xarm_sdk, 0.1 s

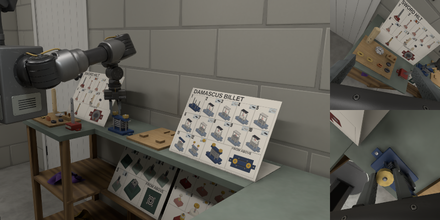R 583 -115 916, 0 0 -100, 74 -68 0, 30. L 351 427 1176, 73 -23 -64, 2 -93 36, 110. Base. Camera -618 -1226 1306, 81 54 -23, 56 -83 1
right.set_servo_cartesian([582.6, -114.9, 916.1, 179.9, 0.1, 47.5])
right.set_gripper_position(234)
left.set_servo_cartesian([350.7, 426.6, 1175.7, 151.0, -42.6, 21.8])
left.set_gripper_position(850)
base.move(0.0, 0.0, 0.0)

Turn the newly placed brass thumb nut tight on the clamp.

right.set_servo_cartesian([583.4, -115.8, 916.1, 179.9, 0.1, 48.2])
right.set_gripper_position(11)
left.set_servo_cartesian([350.9, 426.2, 1175.7, 151.1, -42.6, 21.7])
